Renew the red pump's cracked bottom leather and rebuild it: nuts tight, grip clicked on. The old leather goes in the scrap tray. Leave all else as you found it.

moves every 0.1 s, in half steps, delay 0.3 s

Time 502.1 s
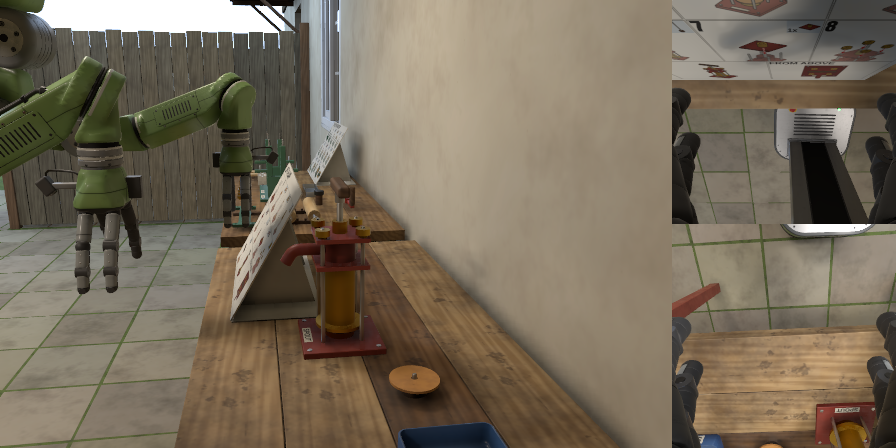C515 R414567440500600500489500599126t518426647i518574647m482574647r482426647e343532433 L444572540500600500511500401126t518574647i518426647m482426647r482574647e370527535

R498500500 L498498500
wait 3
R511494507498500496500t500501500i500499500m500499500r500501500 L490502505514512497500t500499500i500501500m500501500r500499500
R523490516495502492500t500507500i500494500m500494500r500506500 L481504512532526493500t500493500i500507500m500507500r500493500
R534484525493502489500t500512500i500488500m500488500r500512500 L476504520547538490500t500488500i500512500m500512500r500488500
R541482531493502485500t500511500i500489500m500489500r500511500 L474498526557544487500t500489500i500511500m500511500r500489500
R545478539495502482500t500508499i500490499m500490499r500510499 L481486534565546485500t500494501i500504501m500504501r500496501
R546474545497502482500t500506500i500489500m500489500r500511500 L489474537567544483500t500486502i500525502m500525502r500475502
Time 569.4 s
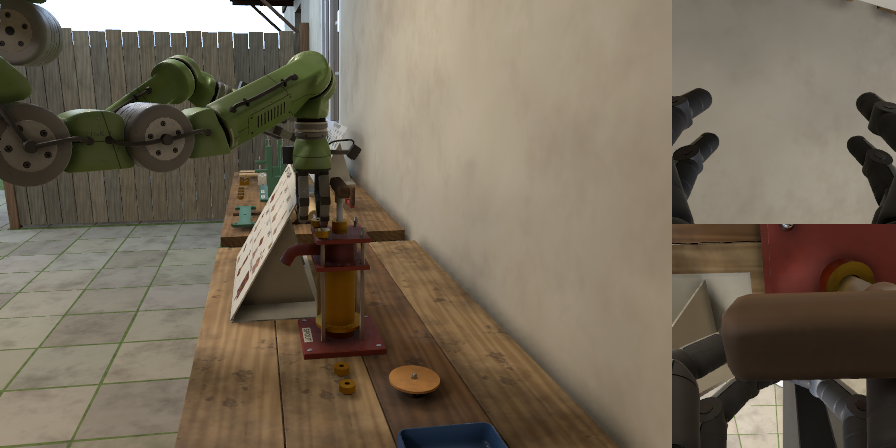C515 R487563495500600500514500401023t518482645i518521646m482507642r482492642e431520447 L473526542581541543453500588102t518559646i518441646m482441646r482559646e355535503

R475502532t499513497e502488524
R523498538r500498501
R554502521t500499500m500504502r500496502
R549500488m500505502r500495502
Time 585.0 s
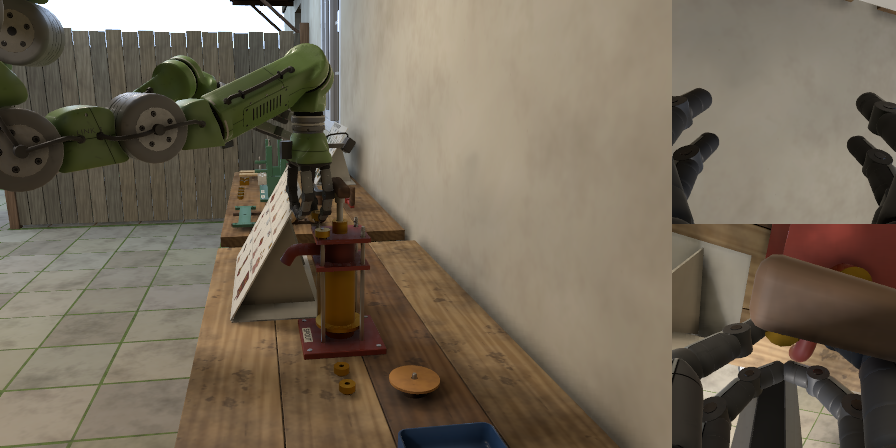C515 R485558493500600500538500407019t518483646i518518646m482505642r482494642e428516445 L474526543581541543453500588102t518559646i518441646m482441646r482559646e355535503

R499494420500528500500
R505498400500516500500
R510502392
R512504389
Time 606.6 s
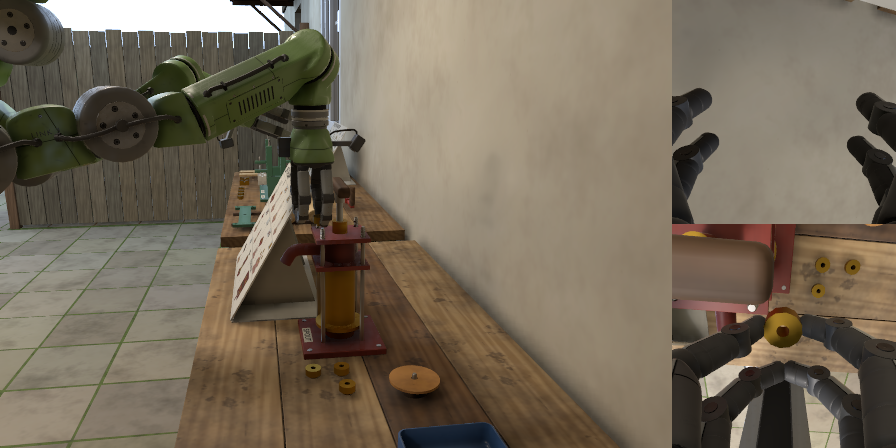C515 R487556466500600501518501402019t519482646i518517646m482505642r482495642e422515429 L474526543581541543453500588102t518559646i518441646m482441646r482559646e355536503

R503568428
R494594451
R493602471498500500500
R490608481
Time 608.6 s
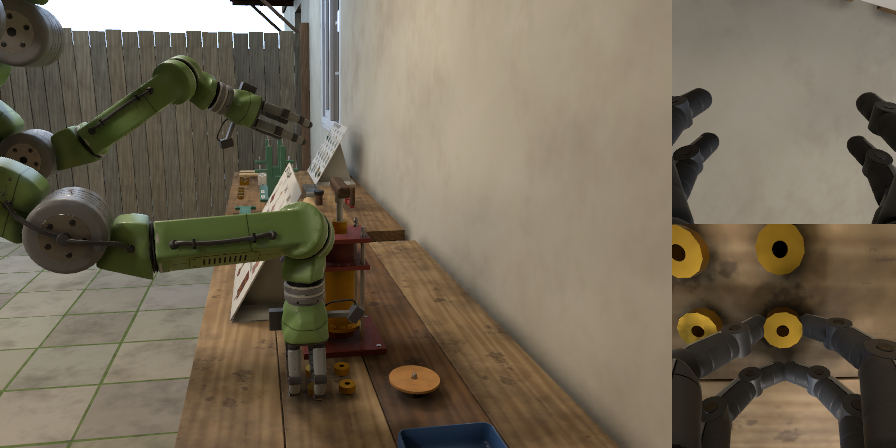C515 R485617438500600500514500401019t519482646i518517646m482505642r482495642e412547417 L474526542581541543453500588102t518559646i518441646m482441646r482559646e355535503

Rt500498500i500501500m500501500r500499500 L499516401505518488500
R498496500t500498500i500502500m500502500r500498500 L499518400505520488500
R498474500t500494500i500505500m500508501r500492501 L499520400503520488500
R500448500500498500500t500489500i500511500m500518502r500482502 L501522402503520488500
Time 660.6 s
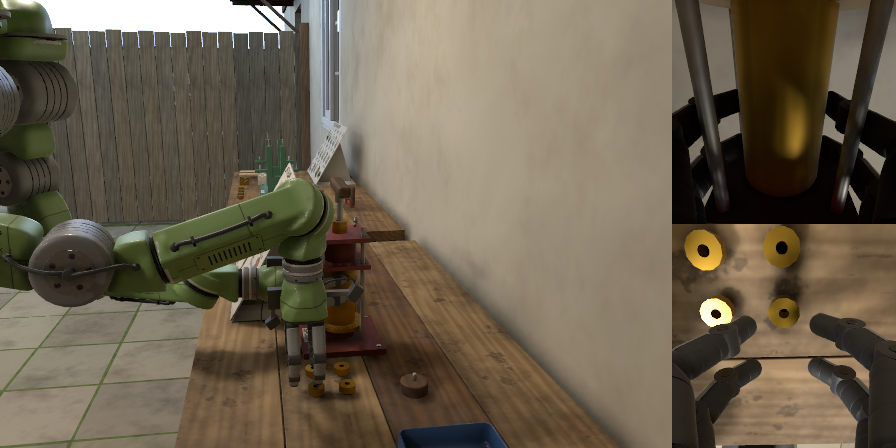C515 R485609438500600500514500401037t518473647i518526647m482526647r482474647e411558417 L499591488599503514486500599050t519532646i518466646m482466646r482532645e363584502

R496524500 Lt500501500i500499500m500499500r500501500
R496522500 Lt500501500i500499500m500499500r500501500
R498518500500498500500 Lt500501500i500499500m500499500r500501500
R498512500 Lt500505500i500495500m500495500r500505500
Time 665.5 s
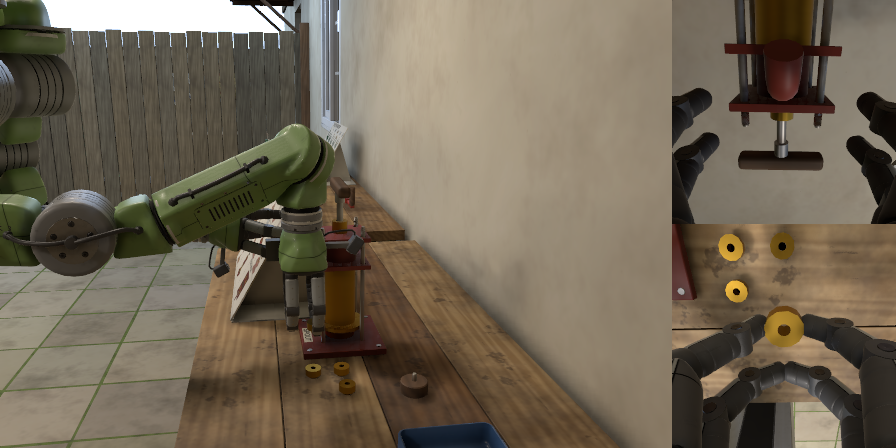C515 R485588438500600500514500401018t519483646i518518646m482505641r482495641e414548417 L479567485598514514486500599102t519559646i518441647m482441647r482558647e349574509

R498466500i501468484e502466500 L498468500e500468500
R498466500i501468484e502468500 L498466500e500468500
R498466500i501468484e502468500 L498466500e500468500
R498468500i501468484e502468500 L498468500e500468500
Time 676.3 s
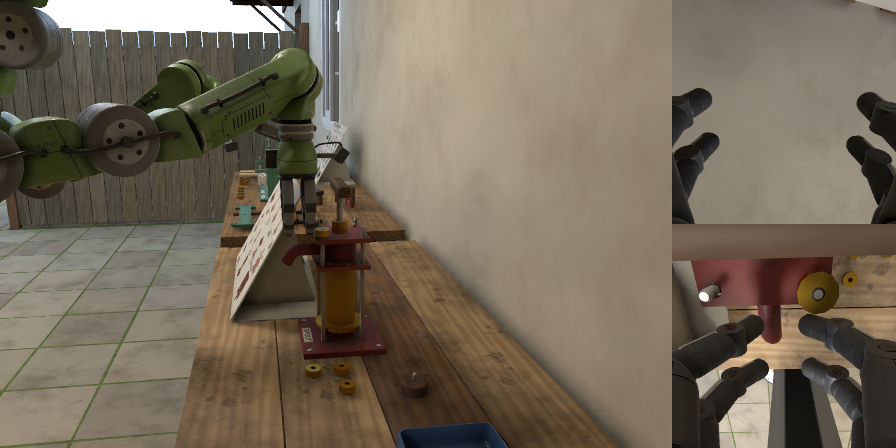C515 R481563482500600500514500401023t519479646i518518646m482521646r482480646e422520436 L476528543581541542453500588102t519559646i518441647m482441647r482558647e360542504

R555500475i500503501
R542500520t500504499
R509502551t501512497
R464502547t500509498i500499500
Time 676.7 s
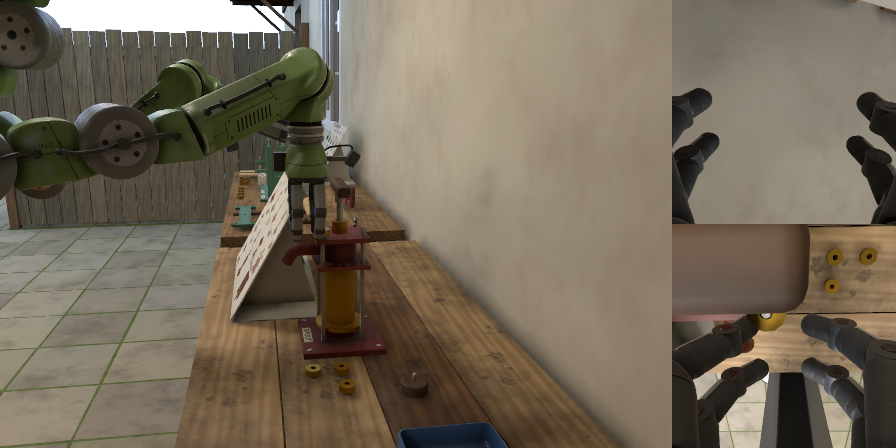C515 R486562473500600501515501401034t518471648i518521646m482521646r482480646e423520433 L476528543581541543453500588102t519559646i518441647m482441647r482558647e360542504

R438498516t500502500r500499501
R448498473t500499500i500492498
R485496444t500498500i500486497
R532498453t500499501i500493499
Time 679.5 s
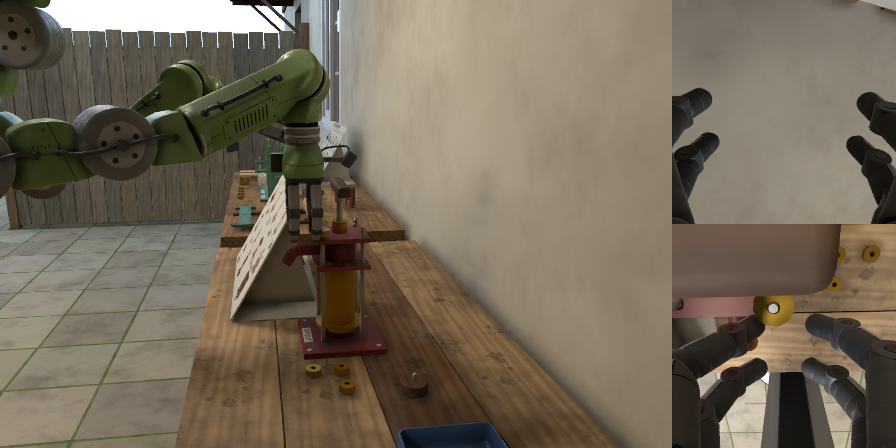C515 R484563473500600501514501401031t518476647i518524647m482521646r482479647e422521433 L477528543581541542453500588102t519559646i518441647m482441647r482558647e361542504

R464500545t501509497
R438498516t500501499
R450498473i500494498
R483496448t500498501i500489497
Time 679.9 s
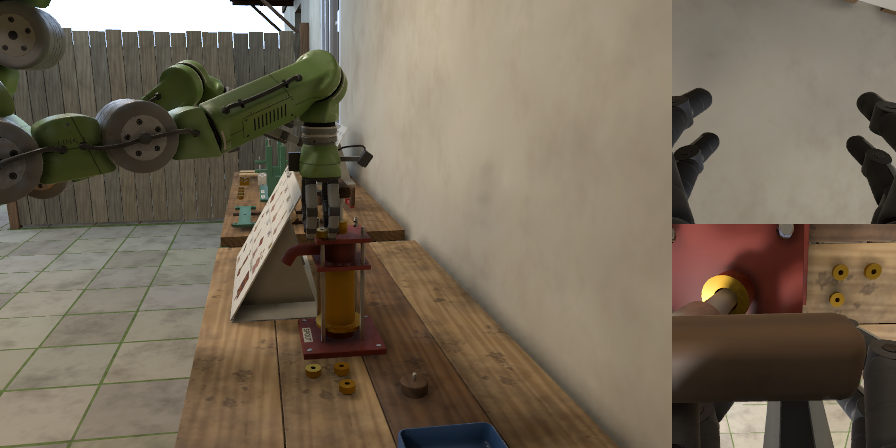C515 R490564479500600500514500401027t518480646i518523647m482521646r482479647e428519436 L477529543581541542453500588102t519559646i518441647m482441647r482558647e361542504

R517498471
R531502509i500499500
R528502519t500501500
hold
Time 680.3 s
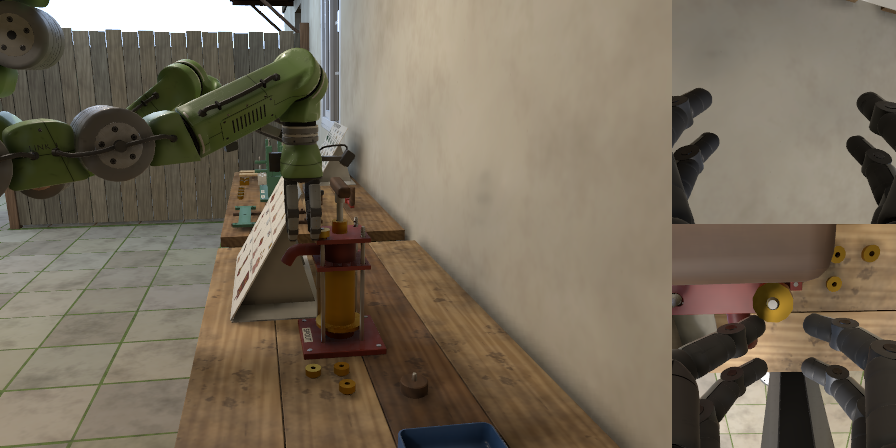C515 R483563473501600501514501401026t519479646i518521646m482521646r482479647e421521433 L476528542581541542453500588102t519559646i518441647m482441647r482558647e360542504

hold
hold
hold
hold
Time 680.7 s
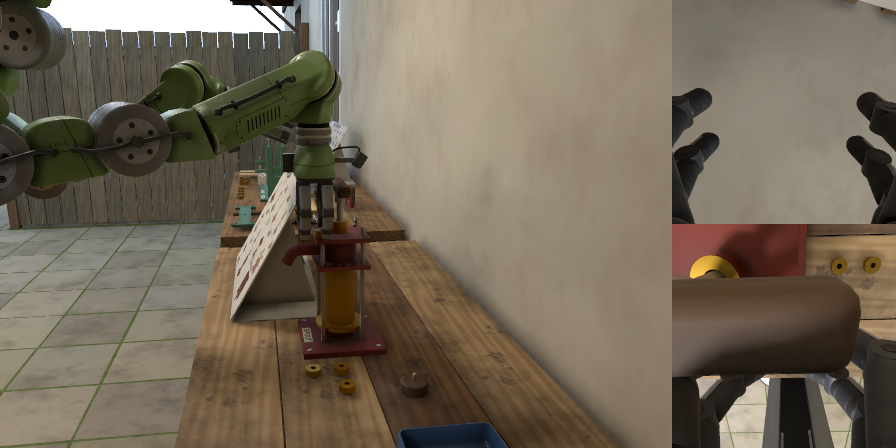C515 R488564476500600500514500401025t518479647i518521646m482521646r482479647e425520435 L477529543581541542453500588102t519559646i518441647m482441647r482558647e361542504

R498500500
R496500502
R494498499
hold
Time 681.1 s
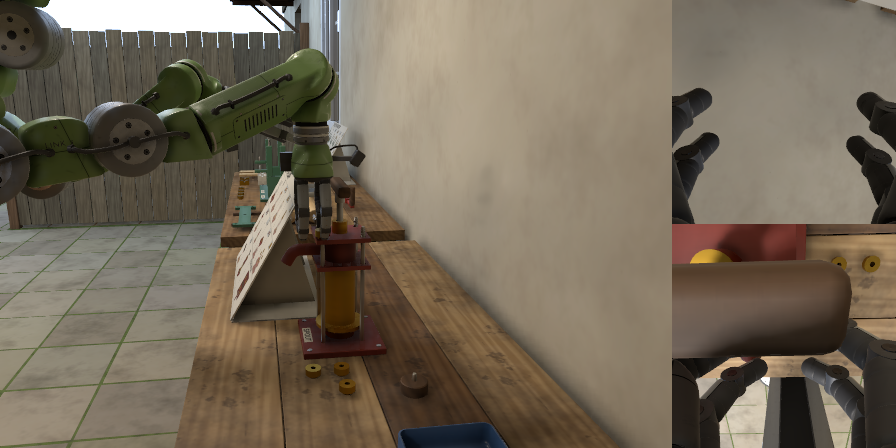C515 R487563476500600500514500401026t518478647i518521646m482521646r482479647e425520435 L476528543581541543453500588102t519559646i518441647m482441647r482558647e360542504

R494498497
hold
hold
R498472498t500495499i500506500m500505500r500495499
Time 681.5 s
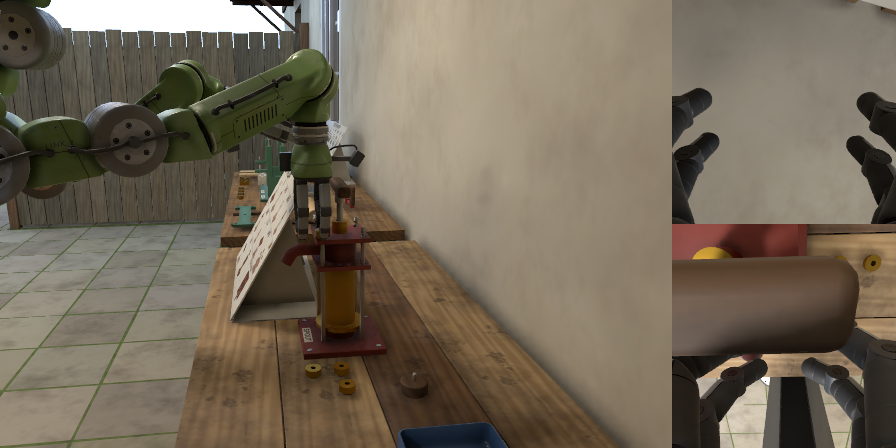C515 R487563476500600500514500401026t518479647i518521646m482521646r482479647e424520435 L477528543581541543453500588102t519559646i518441647m482441647r482558647e360542504

R499450488t500494499
R498456452t500495500r500496500
R498484413500502502500t500499500
R505506398500516502500e488518455 Le502498500
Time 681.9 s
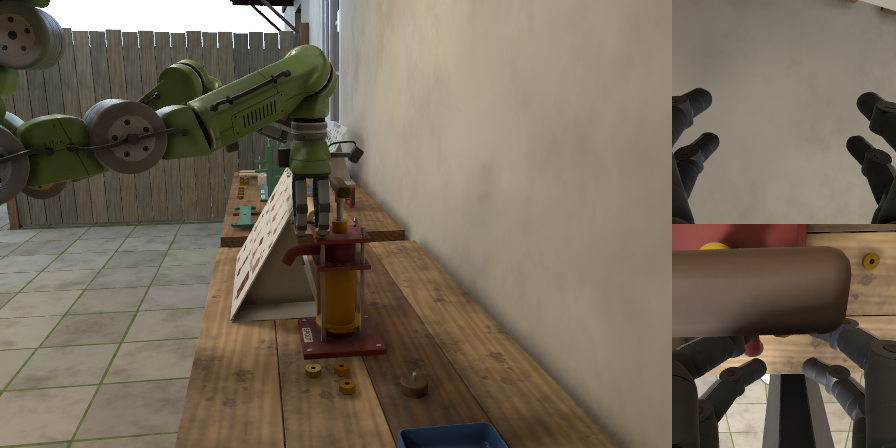C515 R487558476500600500514500401034t518475646i518524646m482524646r482476646e424517434 L477528543581541542453500588102t519559646i518441647m482441647r482558647e360542504

R513522407500536500500
R515538441498560500500
R516546475498578502500
R516552499498586502500
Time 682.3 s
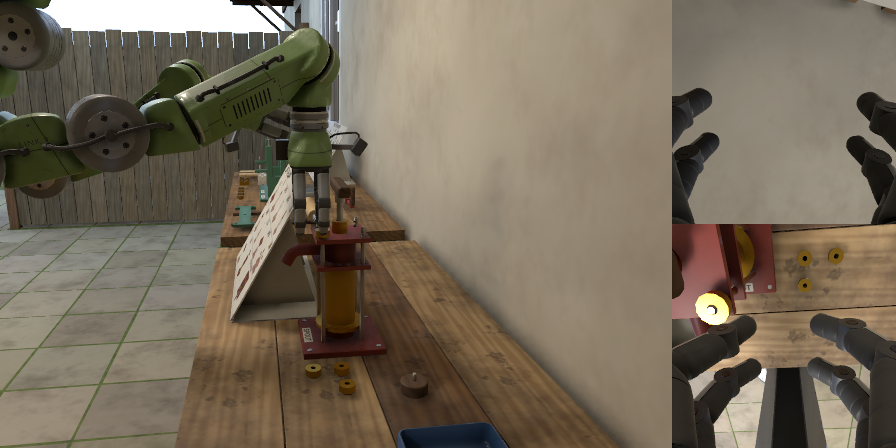C515 R488558458500600501502501400037t518474646i518526646m482526646r482474647e421519426 L476528543581541542453500588102t519559646i518441647m482441647r482558647e360542504

R513552509498588500500
R511550511500588498500
R511550509500588498500e508534505
R511550507500588500500
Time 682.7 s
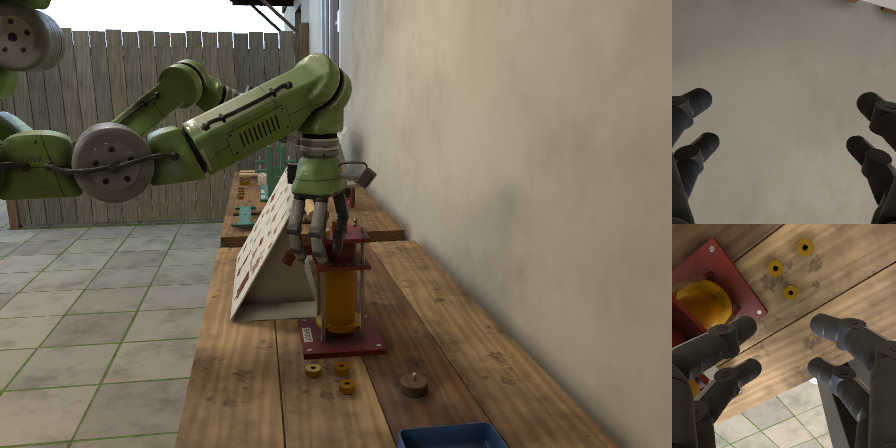C515 R492569456499600500446500416037t518474646i518527646m482526646r482474647e425529426 L477528543581541543453500588102t519559646i518441647m482441647r482558647e360542504

R511550507500590500500
R512550505500590498500
R514550503500588498500
R514548499500588498500
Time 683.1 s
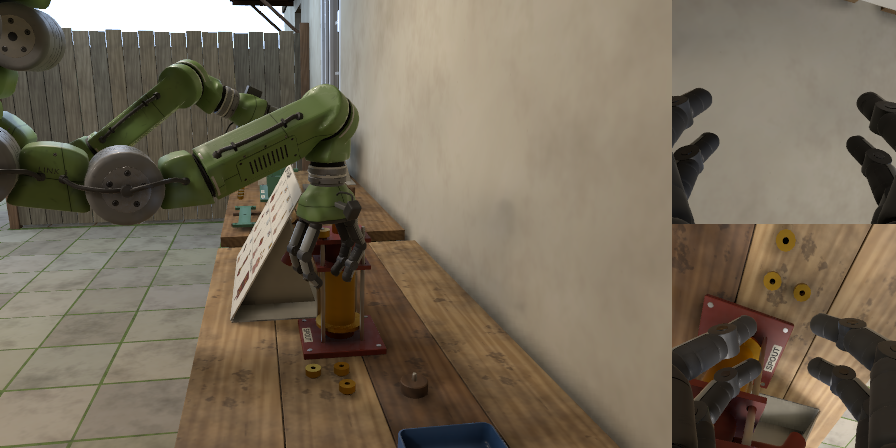C515 R494578457499600500410499457037t518474646i518527646m482526646r482474647e426534427 L476528543581541543453500588102t519559646i518441647m482441647r482558647e360542504

R514548495500590500500
R513548493500590500500
R515548491500588498500
R515548491500588498500
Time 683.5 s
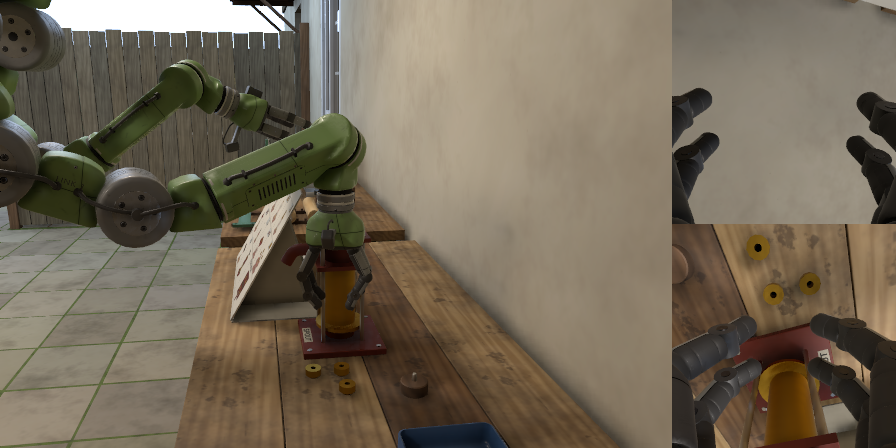C515 R498589458500600500402500520037t518474646i518527646m482526646r482474647e428542428 L477528543581541543453500588102t519559646i518441647m482441647r482558647e360542504

R515546493500588498500
R513546493500586498500
R513542493500580498500
R511534495500564500500
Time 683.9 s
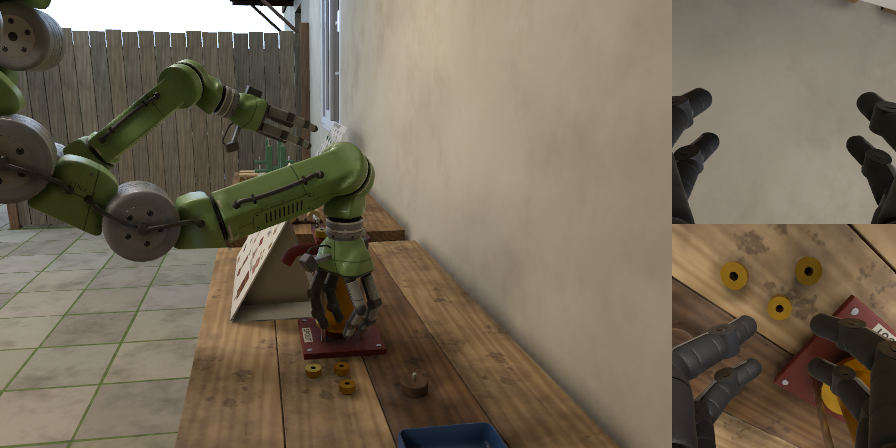C515 R501599456499600500433499575037t518474646i518527646m482526646r482474647e430547427 L476528543581541543453500588102t519559646i518441647m482441647r482558647e360542504

R506522497500546500500
R502510496500524498500
R498502498
hold
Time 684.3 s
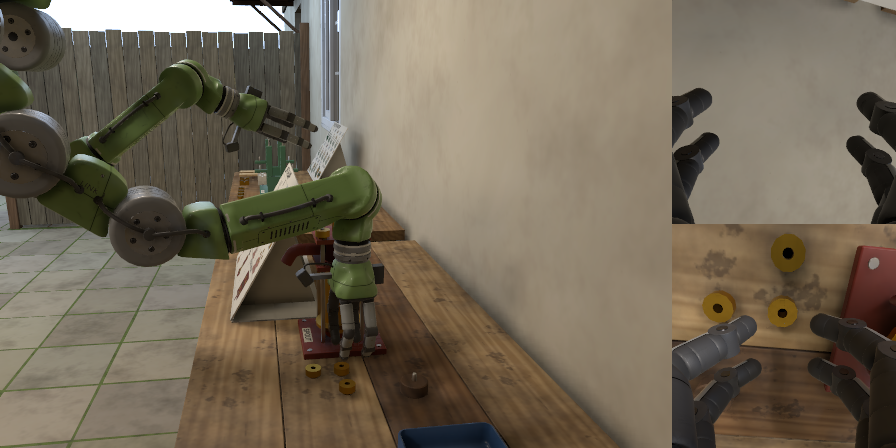C515 R504608455499600500482500598037t518474646i518527646m482526646r482474647e433548427 L477528543581541543453500588102t519559646i518441647m482441647r482558647e360542504

R498498500
R500500500500500500500
R498512500
R498524498
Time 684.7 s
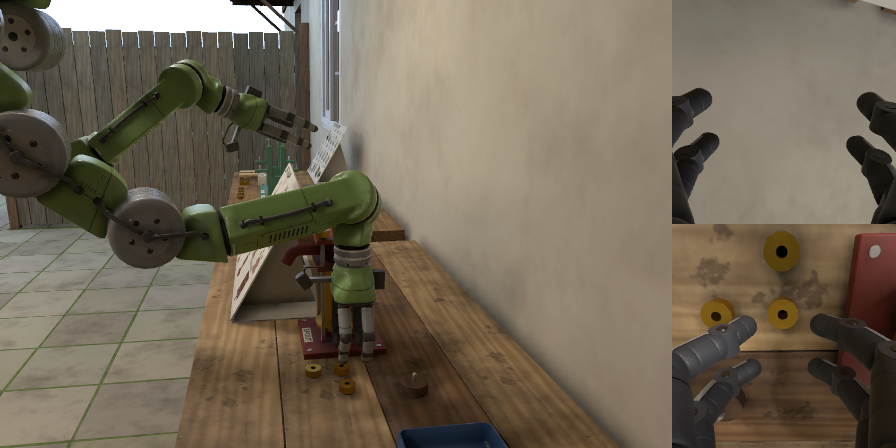C515 R504608455500600500486500599037t518474646i518527646m482526646r482474647e432549427 L476528543581541543453500588102t519559646i518441647m482441647r482558647e360542504

R498528498
R498524498
R496522498
R498518500
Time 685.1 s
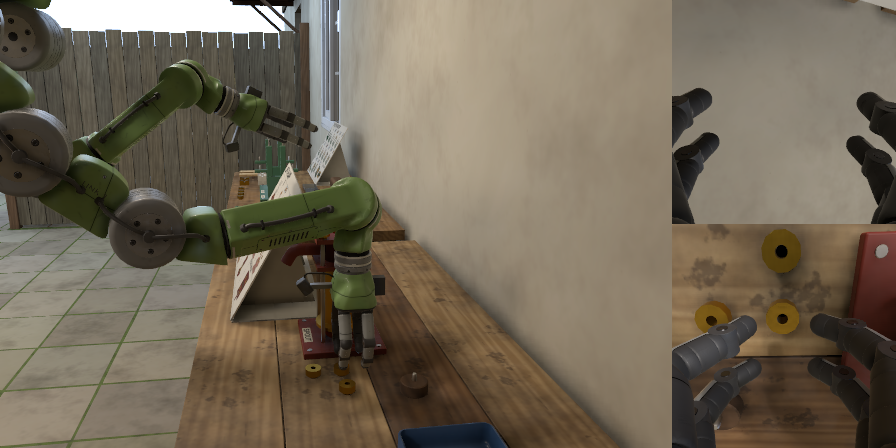C515 R504613455499600500486500599037t518474646i518527646m482526646r482474647e432549427 L477528543581541543453500588102t519559646i518441647m482441647r482558647e360542504

R498510500
hold
hold
hold
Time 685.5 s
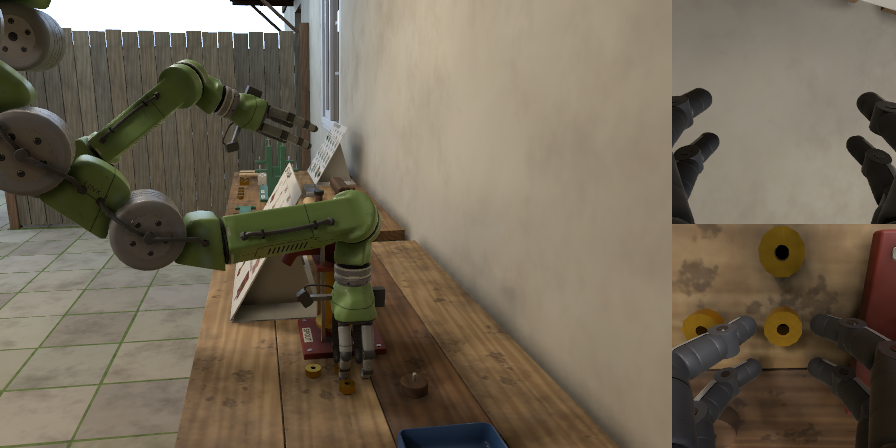C515 R504616455500600500486500599037t518474646i518527646m482526646r482474647e432549427 L476528543581541543453500588102t519559646i518441647m482441647r482558647e360542504

hold
hold
R502498500
hold
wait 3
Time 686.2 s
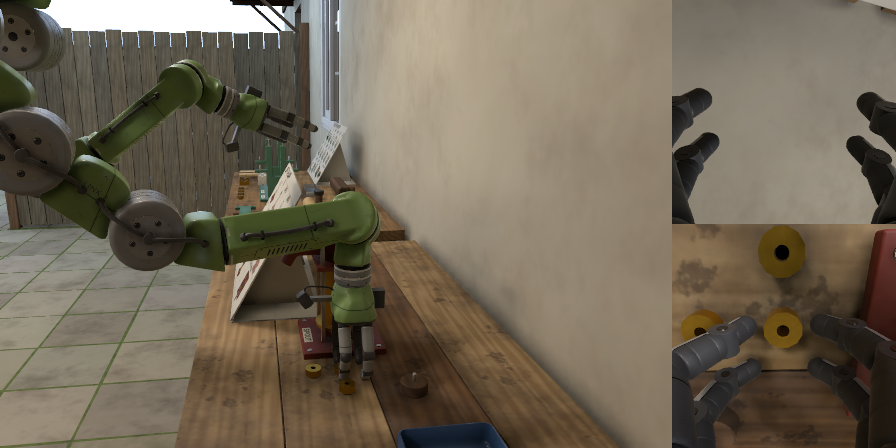C515 R504617455500600500486500599037t518474646i518527646m482526646r482474647e432549427 L476528543581541543453500588102t519559646i518441647m482441647r482558647e360542504

R498500500t500504500i500495500m500495500r500506500
Rt500510500i500489500m500489500r500512500
Rt500511501i500488500m500489500r500512500
Rt500510500i500493500m500494500r500506499
Rt500499500i500500499m500495500r500505500
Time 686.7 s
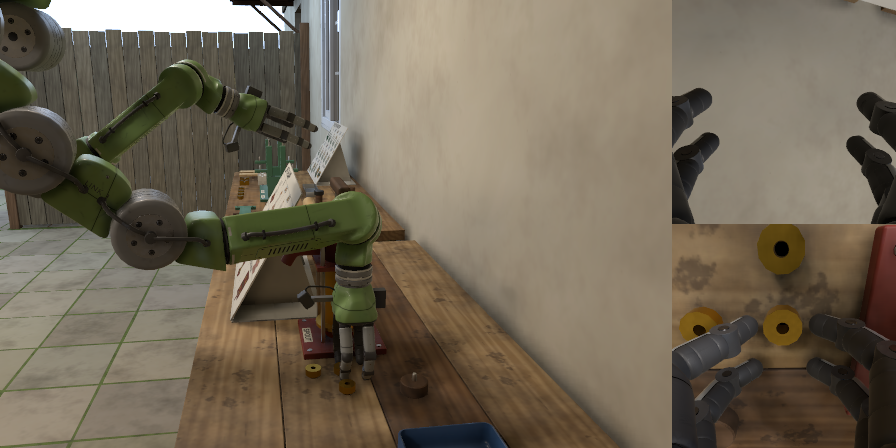C515 R504617455500600500486500599032t518476646i518524646m482524646r482477647e433549427 L476528543581541543453500588102t519559646i518441647m482441647r482558647e360542504

Rt500506498i500490497m500494498r500507498
Rt500514494i500477491m500483492r500518492
Rt500523489i500467484m500474485r500527484
Rt500524489i500467483m500477487r500523486
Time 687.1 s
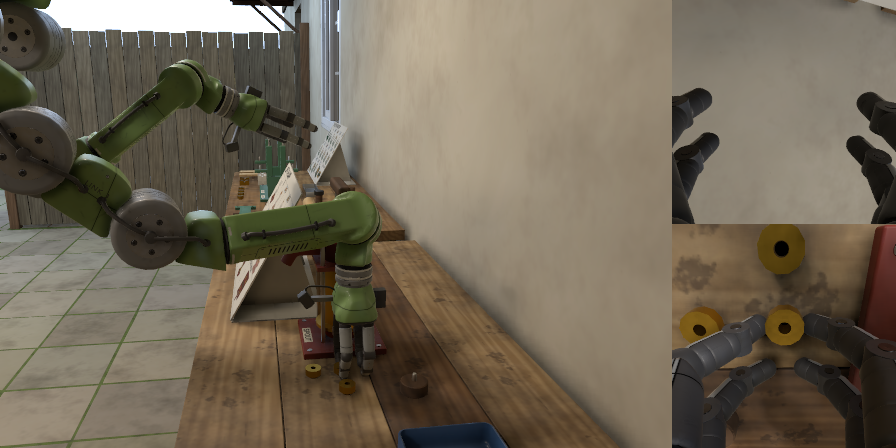C515 R505617455500600500486500599023t518481647i518520647m482514646r482486647e433549427 L476528543581541543453500588102t519559646i518441647m482441647r482558647e360542504

R498494500t500524489i500466483r500521488
R498472500
R500446500
R506420499
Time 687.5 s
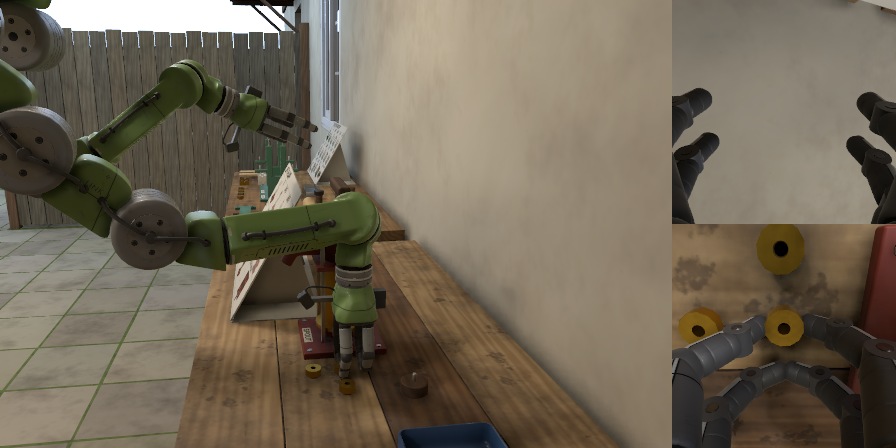C515 R504617455500600500486500599019t518483646i518518647m482506642r482496642e433549427 L477528543581541543453500588102t519559646i518441647m482441647r482558647e360542504

R514402501
R524394502
R532394505
R536396503
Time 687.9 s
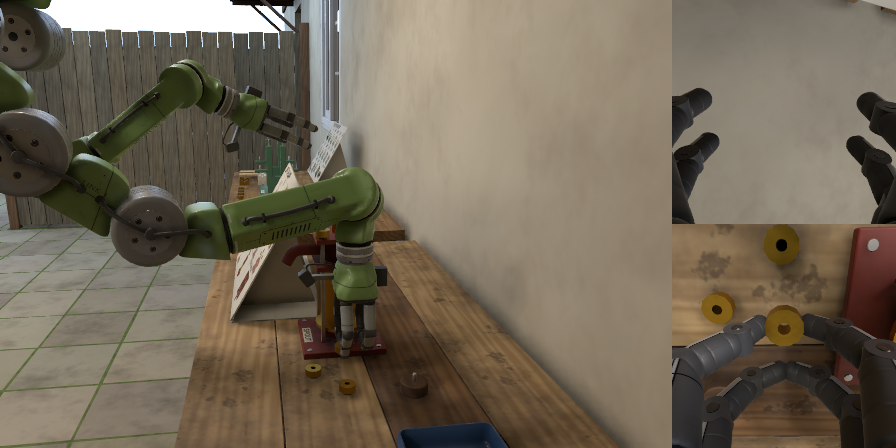C515 R505605455500600500486500599018t518483646i518518647m482506642r482496643e433548427 L476528543581541543453500588102t519559646i518441647m482441647r482558647e360542504

R536394503
R534394503
R533394507
R528402521
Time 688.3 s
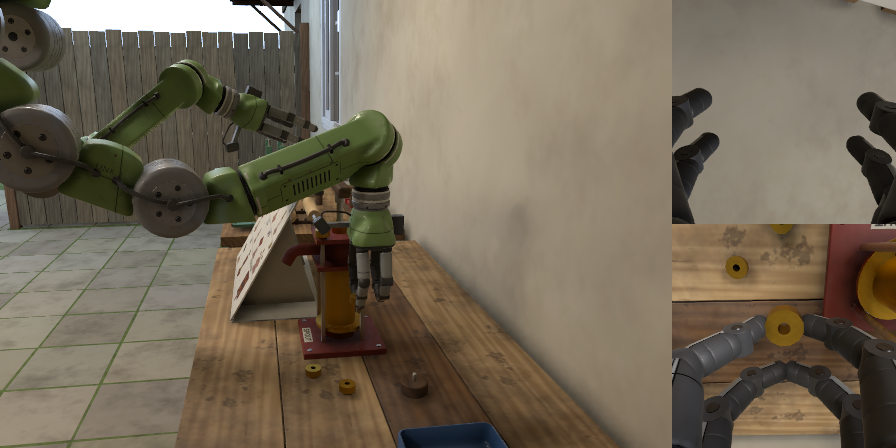C515 R512583456500600500486500599018t518483646i518518647m482506642r482496643e440539429 L477528543581541543453500588102t519559646i518441647m482441647r482558647e360542504

R523412538
R510442567
R498472592
R488494605
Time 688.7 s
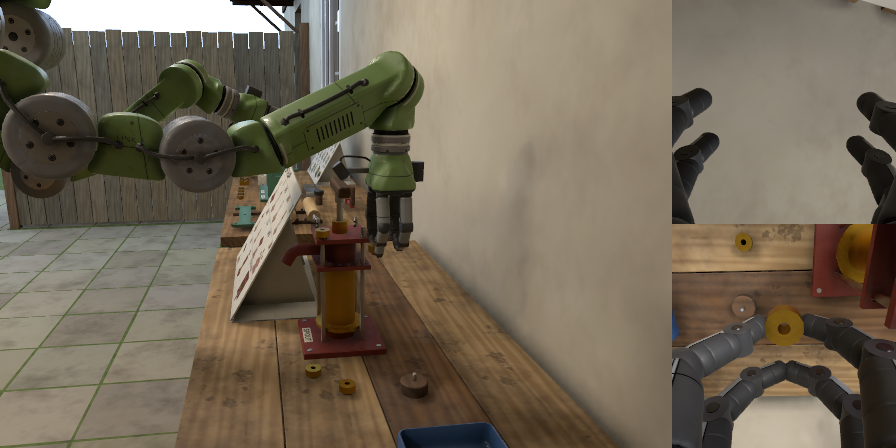C515 R519563459500600500486500599018t518483646i518518647m482506642r482496643e449524432 L476528543581541543453500588102t519559646i518441647m482441647r482558647e360542504

R484498607
R482500603
R485500595
R487500575
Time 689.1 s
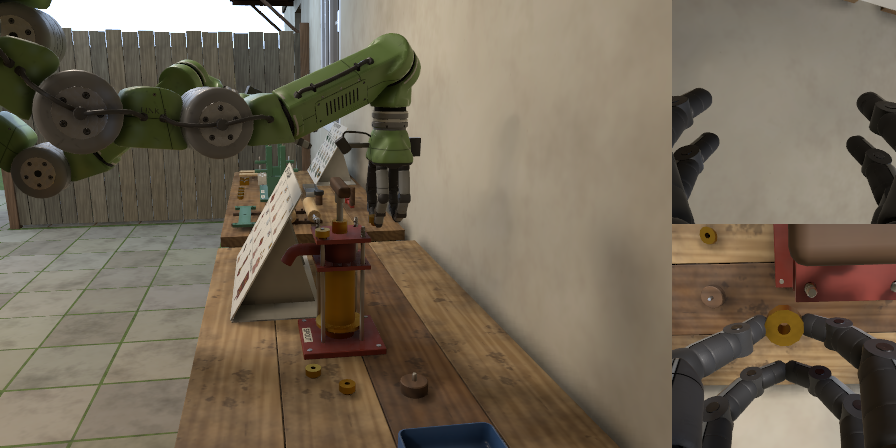C515 R519557481499600499486501599018t518483646i518518647m482506642r482496643e453513446 L477528543581541543453500588102t519559646i518441647m482441647r482558647e360542504

R491500553
R494500526
R495498508
hold
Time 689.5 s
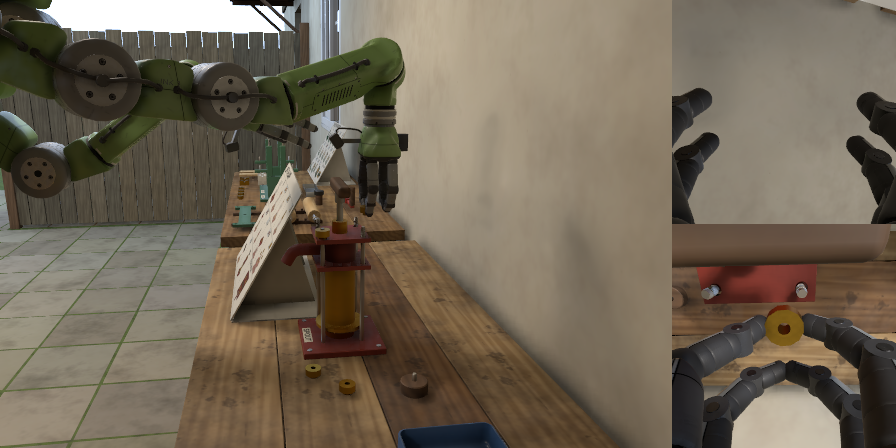C515 R517558497499600499486501599018t518483646i518518647m482506642r482496643e453506454 L476528543581541543453500588102t519559646i518441647m482441647r482558647e360542504

R498498496
hold
hold
R492500495
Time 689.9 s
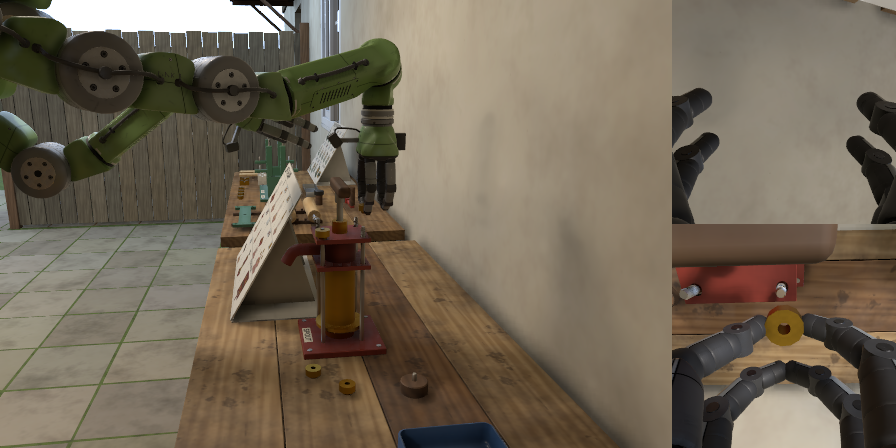C515 R516558499500600500486500599018t518483646i518518647m482506642r482496643e453504456 L476528543581541543453500588102t519559646i518441647m482441647r482558647e360542504

R488500495
R486502495
R486500495
R486500495
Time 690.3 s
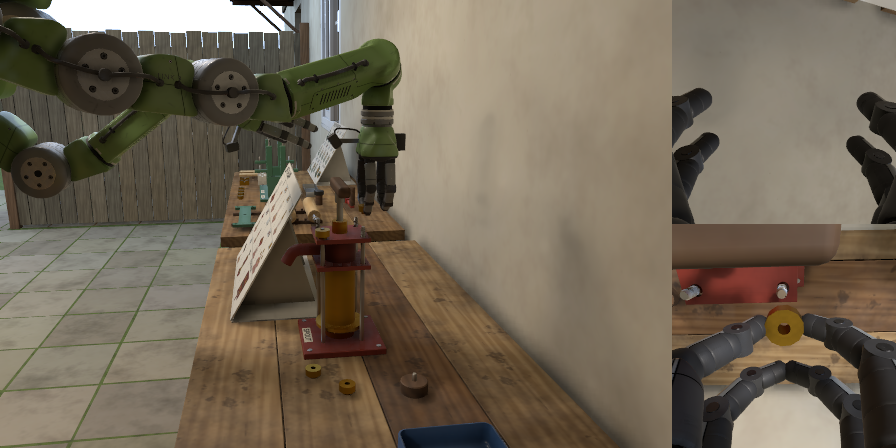C515 R516558499500600500486500599018t518483646i518518647m482506642r482496643e453505455 L476528543581541542453500588102t519559646i518441647m482441647r482558647e360542504

R484502495
R486502495
R488502495
R492502495
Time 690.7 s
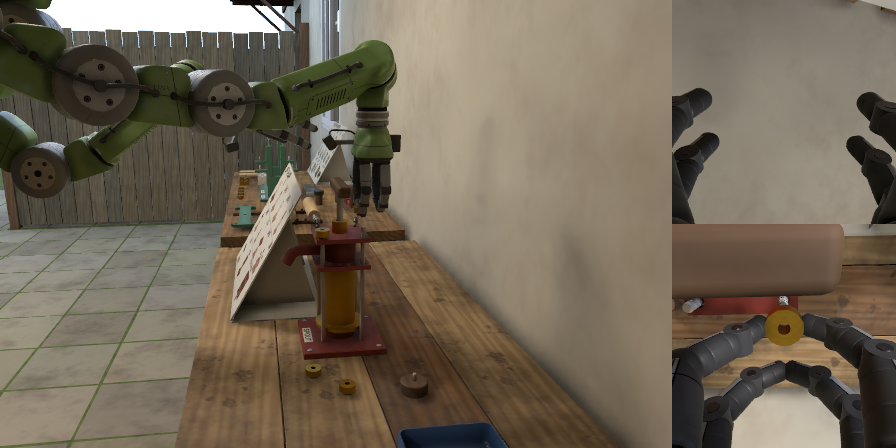C515 R513559498500600500486500599018t518483646i518518647m482506642r482496643e451510455 L476528543581541542453500588102t519559646i518441647m482441647r482558647e360542504

R494504497
R496504498
R496506498
R496508498
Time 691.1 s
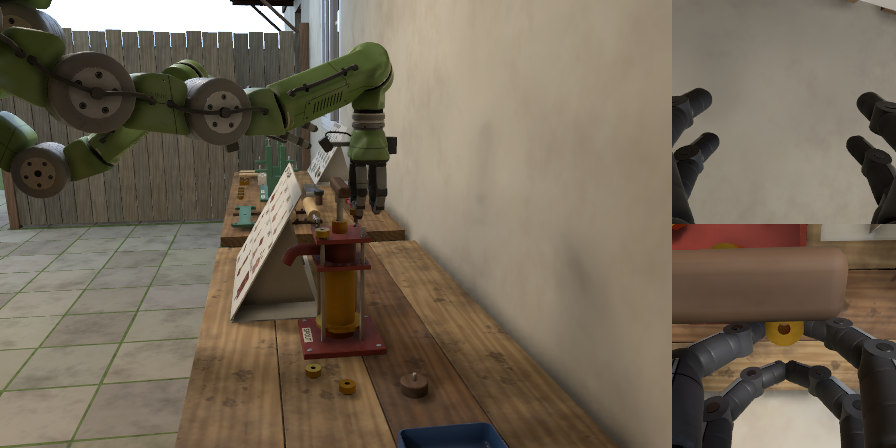C515 R512559498500600500486500599018t518483646i518518647m482506642r482496643e450511454 L476528543581541542453500588102t519559646i518441647m482441647r482558647e360542504

R498506498
R498504498
R498506496
R498510496
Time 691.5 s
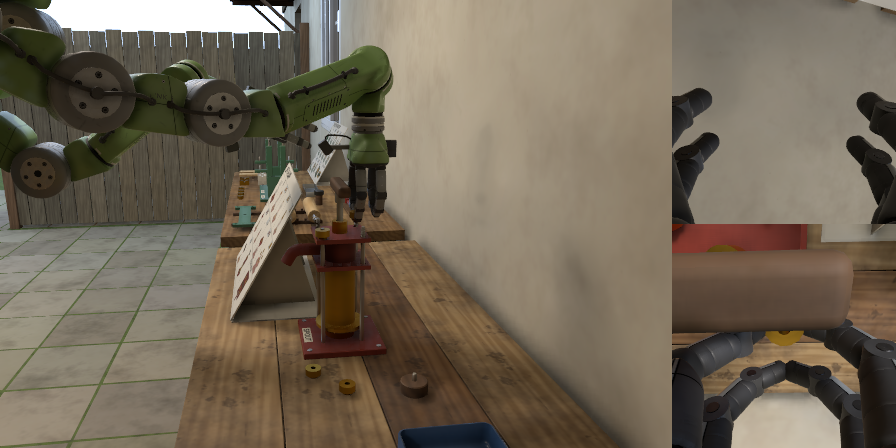C515 R512561498500600500486500599018t518483646i518518647m482506642r482496643e450512454 L476528543581541542453500588102t519559646i518441647m482441647r482558647e360542504

R498510498
hold
hold
hold
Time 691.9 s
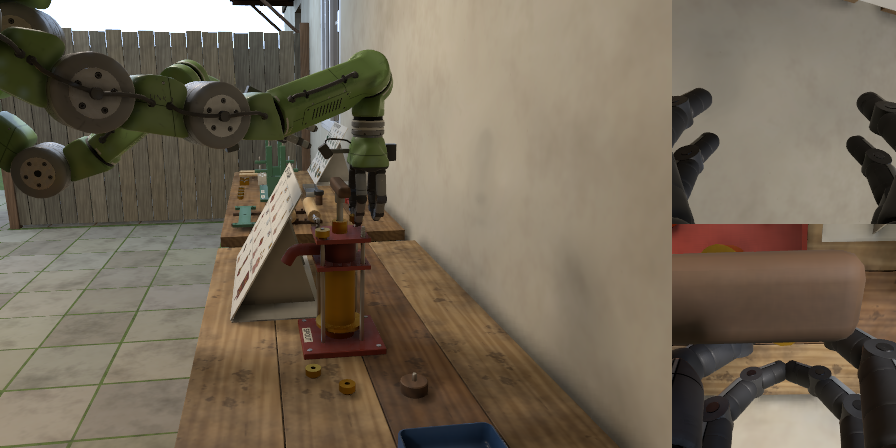C515 R512563498500600500486500599018t519483646i518518647m482506642r482496643e450513454 L476528543581541543453500588102t519559646i518441647m482441647r482558647e360542504

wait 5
R498498496500508498500t500512495i500482493m500489495r500511494
R498498496500516498500t500501500i500499500m500499500r500501500
R498500496500516500500t500499500i500501500m500501500r500499500
R498500496500512500500t500499500i500501500m500501500r500499500
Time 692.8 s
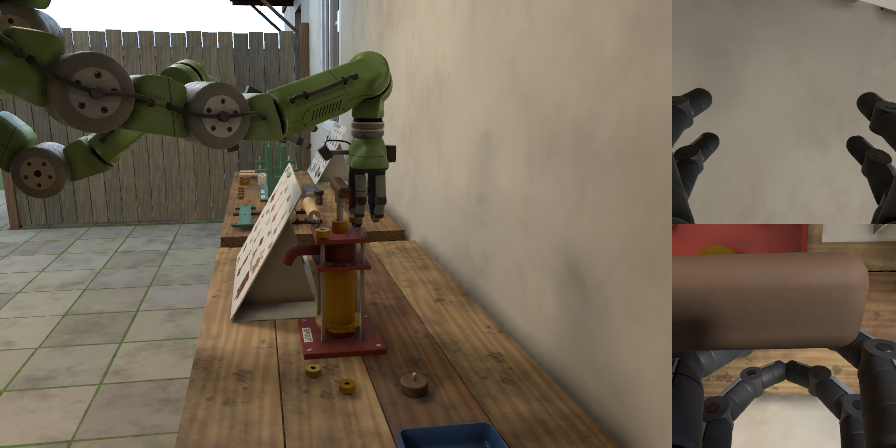C515 R512563498500600500486500599018t519483646i518518647m482506642r482496643e450513454 L476528543581541543453500588102t519559646i518441647m482441647r482558647e360542504

R498500498500502500500t500499500i500502500m500502500r500499500
R500500502500492500500t500498500i500502500m500502500r500498500
R513498515500486500500t500497500i500503500m500502500r500498500
R518498528500486500500i500501500
